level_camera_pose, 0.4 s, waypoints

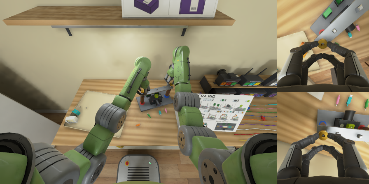R 255 571 542, 0 100 0, -91 0 -41, 19, tips 19 -16 146, 18 19 147, -18 5 143, -18 -4 143. L 25 571 437, 1 100 2, 88 0 -47, 19, tips 18 17 145, 18 -18 146, -18 -5 141, -18 4 141. Base. Head 0 52. Camera 1607, 0 79 61, 100 0 0
R564643385500600500409500459019t500500500i500500500m500500500r500500500 L506643359501600502588500453019t500500500i500500500m500500500r500500500 B500500500 E500500

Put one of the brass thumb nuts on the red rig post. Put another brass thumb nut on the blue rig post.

R564645386498600501409499459004t500532482i500451467m500466473r500535473 L506645360500600502588501453004t500469482i499545471m500530479r500470479
